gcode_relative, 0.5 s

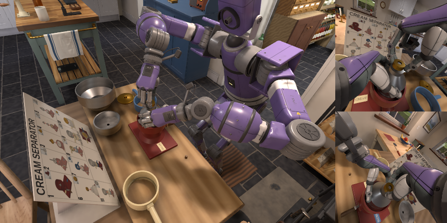R 543 25 218, 1 0 -100, 78 63 1, 27, tips 15 26 125, 23 68 126, 6 67 126, -10 40 66. L 542 31 161, 0 -79 -62, -100 0 0, 83, tips 16 3 125, 22 -94 126, 4 -96 125, -12 -92 122. Base. Camera 788 495 667, -41 -60 -69, -84 54 4

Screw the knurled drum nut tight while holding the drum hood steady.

T1 G91 G1 X-0.6 Y0.7 Z-0.3 A0.0 B0.3 C-38.5 S7.6
T1 M100 (thumb) 2.4 24.0 -8.3
T1 M100 (index) -1.5 -9.4 -3.3
T1 M100 (middle) -0.4 -9.0 -4.9
T1 M100 (ring) 0.0 0.0 -3.1
T2 G91 G1 X0.0 Y0.0 Z0.0 A0.0 B0.0 C0.0 S67.8
